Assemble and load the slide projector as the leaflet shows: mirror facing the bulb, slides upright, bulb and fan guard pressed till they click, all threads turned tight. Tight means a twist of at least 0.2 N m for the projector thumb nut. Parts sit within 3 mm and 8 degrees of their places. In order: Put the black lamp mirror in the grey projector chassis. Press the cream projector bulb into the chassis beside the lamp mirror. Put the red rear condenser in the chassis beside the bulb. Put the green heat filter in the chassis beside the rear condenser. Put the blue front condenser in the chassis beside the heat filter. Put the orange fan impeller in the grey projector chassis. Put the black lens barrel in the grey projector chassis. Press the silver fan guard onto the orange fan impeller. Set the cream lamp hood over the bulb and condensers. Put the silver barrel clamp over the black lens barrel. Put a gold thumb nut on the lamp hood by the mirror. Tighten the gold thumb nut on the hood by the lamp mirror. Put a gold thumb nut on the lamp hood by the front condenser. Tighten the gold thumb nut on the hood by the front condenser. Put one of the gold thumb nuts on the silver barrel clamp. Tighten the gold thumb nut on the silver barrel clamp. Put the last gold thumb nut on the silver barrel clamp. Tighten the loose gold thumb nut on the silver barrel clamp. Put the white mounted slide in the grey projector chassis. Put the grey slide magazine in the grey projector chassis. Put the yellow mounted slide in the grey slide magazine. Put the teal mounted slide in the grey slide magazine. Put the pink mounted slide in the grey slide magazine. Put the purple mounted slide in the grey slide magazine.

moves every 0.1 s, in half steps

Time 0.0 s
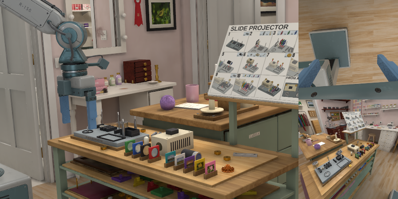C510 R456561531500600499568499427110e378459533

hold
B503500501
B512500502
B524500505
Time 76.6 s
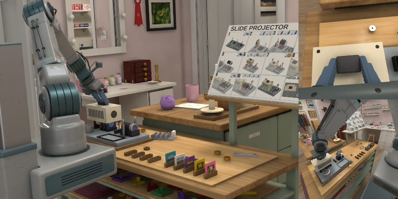C510 R448584748543581540568500427044e405485655

R498530499
R500514497
hold
hold
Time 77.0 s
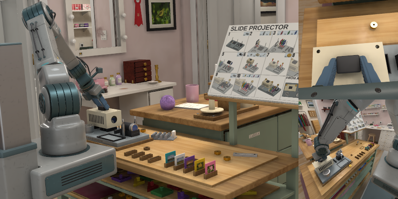C510 R448589748543581540569500427044e404487657

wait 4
R499496502
hold
hold
R500498497
hold
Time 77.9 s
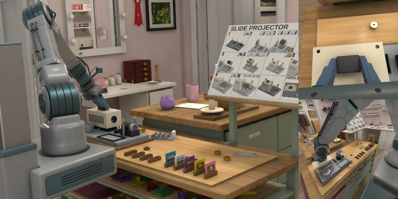C510 R448589748543581540569500427044e404487657

R501498498
R503500500
R503504500
R501506498500502497500
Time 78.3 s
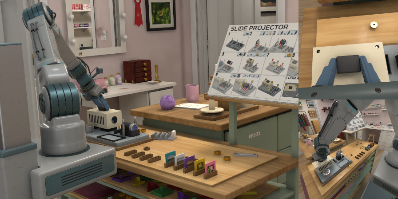C510 R449590748543581540568500427044e404488658

R500508497
R498510499500500500500
R501510498
R501508498
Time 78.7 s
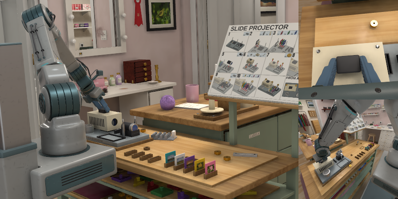C510 R449592748543581540568500427044e403489659

R498508499
R498510499
R501510498
R501506498
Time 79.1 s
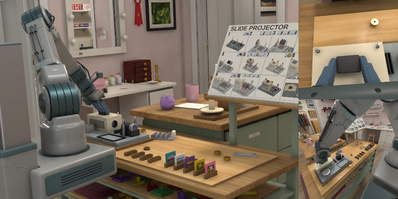C510 R449594748543581540568500427044e402491660

hold
hold
R501500498500500500512
R501496498
R500486500
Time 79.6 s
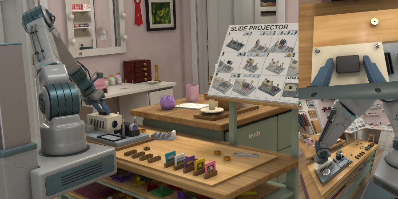C510 R449594748543581539568500427056e402490660

R501476498
R515468489500498500500
R533464473500496500505
R560472454500494500500
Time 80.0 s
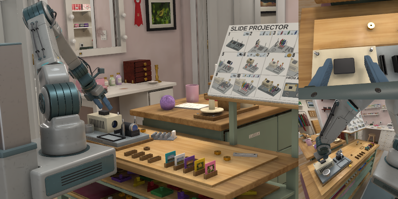C510 R452588745543581540569499428061e405486656

R581484435499492502508
R599494424499492502500
R602498419499490502512
R602500419499490502500
